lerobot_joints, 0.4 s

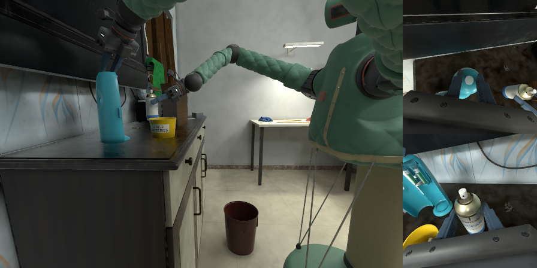R joints 122 30 -128 110 27 -38 -77, 887 -7 1084, 83 38 -42, 42 -91 0, 51. L joints 106 44 -92 92 82 -59 -152, 963 190 1191, 63 -28 -72, -41 -91 0, 28. Torso joints 604. Base. Camera 598 786 1077, 9 -98 -17, -100 -9 -2
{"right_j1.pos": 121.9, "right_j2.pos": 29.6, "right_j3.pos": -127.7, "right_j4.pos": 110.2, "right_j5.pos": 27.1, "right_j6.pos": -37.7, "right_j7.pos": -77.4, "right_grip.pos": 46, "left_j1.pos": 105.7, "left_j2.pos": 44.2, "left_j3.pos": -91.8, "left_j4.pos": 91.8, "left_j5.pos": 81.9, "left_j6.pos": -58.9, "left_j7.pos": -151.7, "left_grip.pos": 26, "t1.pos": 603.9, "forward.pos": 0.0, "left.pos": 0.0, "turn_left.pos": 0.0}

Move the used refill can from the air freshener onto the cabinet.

{"right_j1.pos": 117.4, "right_j2.pos": 31.2, "right_j3.pos": -127.3, "right_j4.pos": 110.5, "right_j5.pos": 21.4, "right_j6.pos": -37.7, "right_j7.pos": -76.4, "right_grip.pos": 37, "left_j1.pos": 105.1, "left_j2.pos": 43.8, "left_j3.pos": -92.4, "left_j4.pos": 91.4, "left_j5.pos": 82.2, "left_j6.pos": -59.4, "left_j7.pos": -151.9, "left_grip.pos": 26, "t1.pos": 603.5, "forward.pos": -0.1, "left.pos": 0.0, "turn_left.pos": 0.0}
